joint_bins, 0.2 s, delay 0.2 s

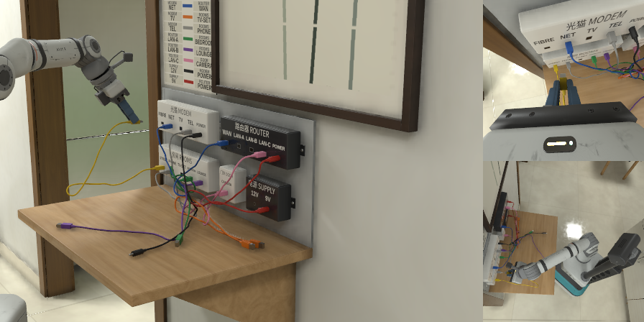R joints -72 22 70 -24 64 47, 342 590 231, 48 28 -83, 50 -86 0, 14. Torso joints 264. Base. Camera 754 -1305 564, -6 97 -23, 100 6 0

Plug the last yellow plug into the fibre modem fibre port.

132 139 113 131 130 119 0 128 128 128 128
